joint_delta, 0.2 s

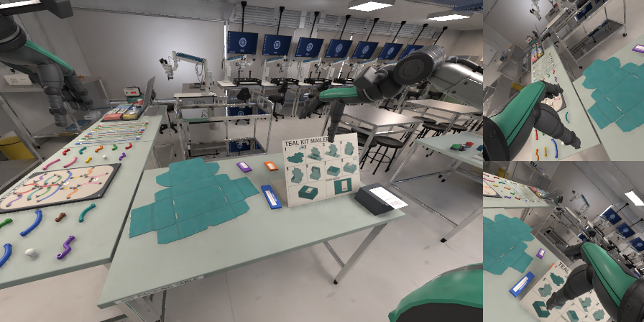R joints 44 94 -15 113 91 -60 14, 491 -380 1184, 26 4 -97, 95 17 26, 96, tips 15 -12 123, 21 106 124, 4 106 125, -13 107 122, -28 104 102. L joints 97 38 -51 84 61 -101 34, 584 208 1235, -1 0 -100, -100 0 1, 96, tips 15 12 123, 21 -106 124, 4 -106 125, -13 -107 122, -28 -104 102. Torso joints 275. Base. Head -18 28. Camera 130 -28 1349, 79 -27 -55, -31 -95 3

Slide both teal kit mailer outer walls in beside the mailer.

R502510495503507507500500t500500500i500500500m500500500r500500500l500500500 L500502501504501498502500 B528501493
